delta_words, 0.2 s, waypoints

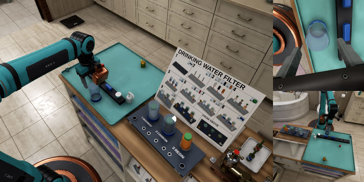R -239 709 713, 1 100 -1, 70 0 72, 72. Camera 844, -2 74 67, 100 3 0

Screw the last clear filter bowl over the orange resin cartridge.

R left 4 down 5 away 3 ccw 1
